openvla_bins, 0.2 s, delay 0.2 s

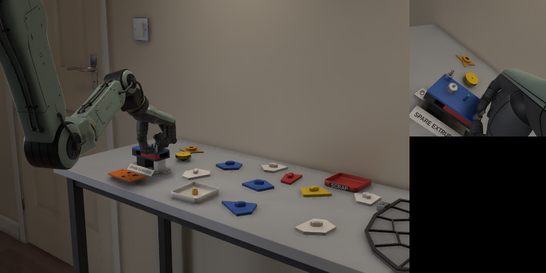R -141 48 1621, 6 96 29, 68 -25 69, 6, tips 22 38 129, 24 74 130, 8 52 90, -13 48 80. Camera 499, -1 -97 -24

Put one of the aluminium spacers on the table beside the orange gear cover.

128 128 128 128 128 128 0 128 126 128 129 126 128 128 128 128 128 128 128
